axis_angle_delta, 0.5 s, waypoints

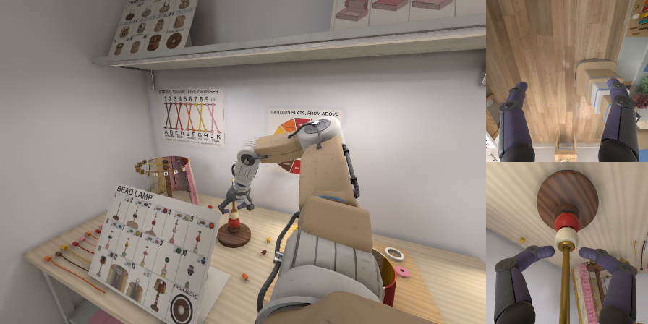R 335 -687 118, 33 -26 -91, 61 79 0, 35, tips 0 -26 130, 0 25 131. L 435 362 254, 0 0 -100, 0 -100 0, 126, tips 0 75 146, 0 -74 147. Base. Head -69 19. Camera 60 -89 550, 34 -88 -33, -93 -36 0

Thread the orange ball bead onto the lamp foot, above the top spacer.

right position: -4.1 3.2 3.6; gripper: 3.5; thumb: 0.0 0.1 0.0; index: 0.0 0.0 0.0
left position: 0.0 0.0 0.0
base: 0.0 0.0 0.0
head: 0.0 0.2
